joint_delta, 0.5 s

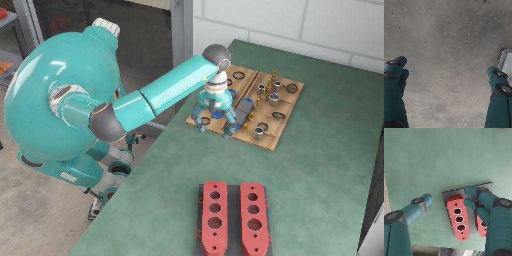R joints 152 82 -94 85 114 -106 44, 531 -310 1028, 1 0 -100, 99 -14 1, 52, tips 0 -35 146, 12 34 147, -12 34 147. L joints 11 37 -45 66 -164 26 -46, 85 353 217, 0 1 -100, 0 -100 -1, 126, tips 0 75 145, 12 -74 147, -12 -74 147. Torso joints 310. Base. Camera 542 -1153 1812, -6 73 -68, 100 8 0

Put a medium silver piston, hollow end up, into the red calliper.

R502505501505500499501501t500499500i500500500m500500500 L497499503503495501502500 B596559578
